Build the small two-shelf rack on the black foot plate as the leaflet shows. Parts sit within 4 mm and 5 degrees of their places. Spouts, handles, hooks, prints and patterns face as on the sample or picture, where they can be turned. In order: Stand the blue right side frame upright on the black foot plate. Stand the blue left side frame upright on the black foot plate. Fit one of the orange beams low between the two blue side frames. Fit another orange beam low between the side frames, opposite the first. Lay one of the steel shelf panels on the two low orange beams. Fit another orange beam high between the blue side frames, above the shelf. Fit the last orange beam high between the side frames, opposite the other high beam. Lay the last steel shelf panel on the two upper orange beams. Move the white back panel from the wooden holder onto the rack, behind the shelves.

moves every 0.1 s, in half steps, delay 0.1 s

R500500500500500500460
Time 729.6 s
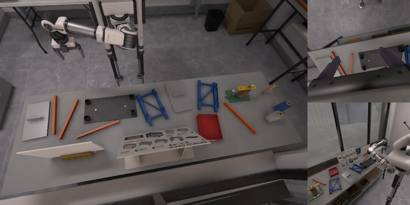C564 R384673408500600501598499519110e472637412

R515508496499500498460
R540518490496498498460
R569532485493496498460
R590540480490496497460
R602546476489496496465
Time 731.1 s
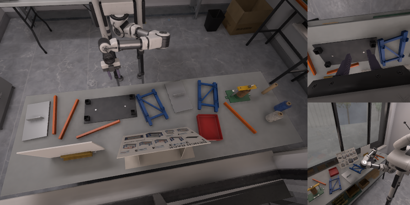C564 R447702393510597478596497529043e522658439

R606546475489496496500
R608546477488494497500
R606548478488494497500
R605546476489496496500
R605546476489496496500
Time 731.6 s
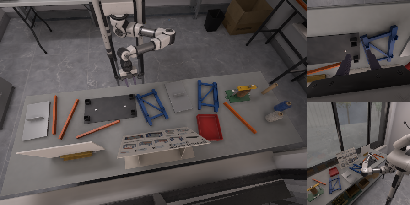C564 R474714386513594469595498533043e534669460

R605546476488496497500
R606548478488496497500
R608546477488496497500
R605546476488494497500e504544555
R605546476488494497500e503542550
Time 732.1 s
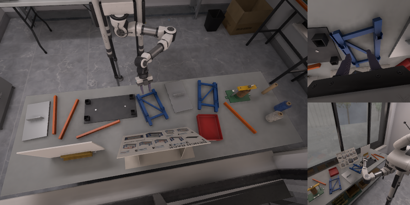C564 R500726380516590460593499536043e539678478

R603546477489496496500e501540544
R591540481489496496500
R566530485
R538518491494498499500
R516506495
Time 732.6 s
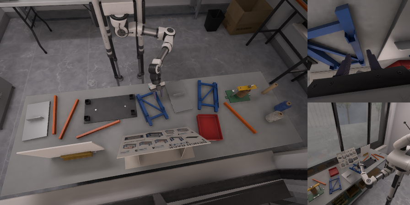C564 R522736375520586454592500539043e539687488

R504500499
hold
hold
R490508500
R481518502
R484526502
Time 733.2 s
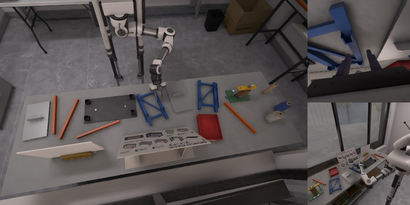C564 R521738374520586453592500539043e539689488

R493530500
R497530500
R500526500
R500516500
R500506500
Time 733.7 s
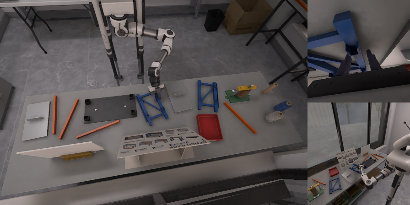C564 R521745375520586453592500539043e538691488

hold
R500500500502498499460
R500500500502498499460
R500500500500500500460
hold
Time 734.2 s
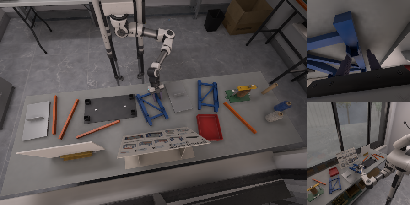C564 R520745375521586453592499540038e538691487

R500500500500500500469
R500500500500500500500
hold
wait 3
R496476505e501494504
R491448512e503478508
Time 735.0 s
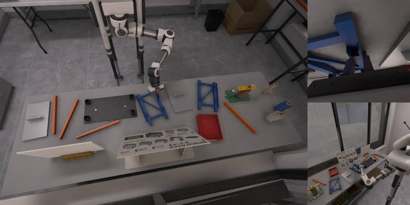C564 R520745375520586453592500540020e538692488

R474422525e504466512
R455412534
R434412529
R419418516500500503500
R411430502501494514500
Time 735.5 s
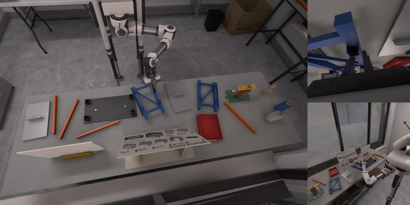C564 R508723381520586453592500540007e539681488

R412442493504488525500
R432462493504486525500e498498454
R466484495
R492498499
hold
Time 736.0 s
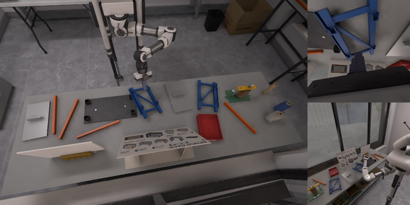C564 R495715380512589456588511547000e539678479

R499500498500500500540
R489508488497500502540
R475520476492500506540
R457534460486502511540
R447540450482502513538
R451536454484502515500
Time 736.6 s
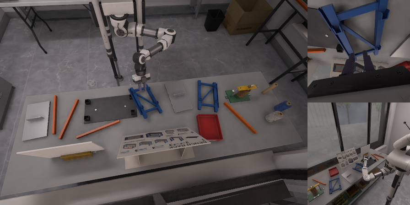C564 R490718376509587451587517546031e538682476

R464528465488500511500
R480514480492500506500
hold
hold
hold
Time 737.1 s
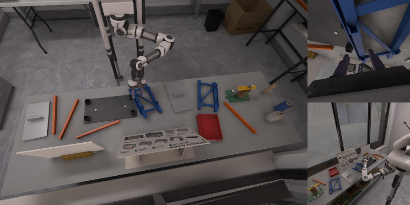C564 R482724369502583444586528543054e537690472

hold
R500518490
R500536480
R496546478e491526482
R494544485e490530487
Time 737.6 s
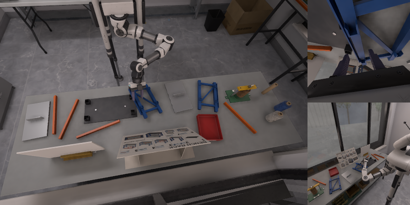C564 R482729366502583444586528543054e536692471

R493540490
R494534492
R496522495
hold
hold
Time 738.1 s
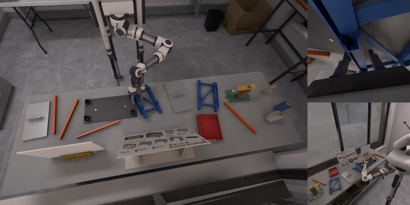C564 R481737364501583444586528543054e534697468

R498500501502500499460
R498500501502500499460
R500500500500500500460
R500500500500500500460
R500500500500500500464
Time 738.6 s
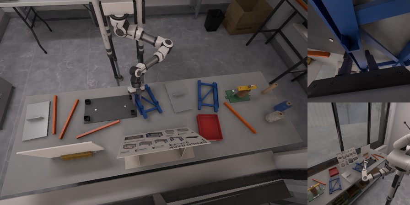C564 R480737364502583444586528543032e534697468

hold
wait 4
R496478498500498503500
R489454496502496509500
R475438494506492518500
R463434490509488526500
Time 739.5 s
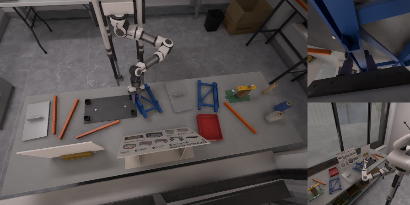C564 R479733364500583444584530545032e535695467

R455432486510484530500
R452434486510484533500e485494454
R449436486512484533500
R447438483512484533500
R443440481514484532500
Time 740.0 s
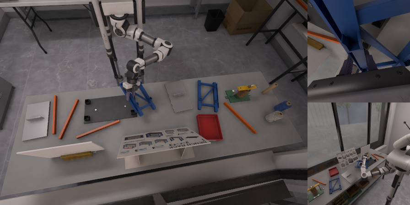C564 R467714361483587453566546560032e531691454

R440444480516484531500
R436448481516484531500
R434454479516484531500
R430460477516484531500
R428464477517484530500
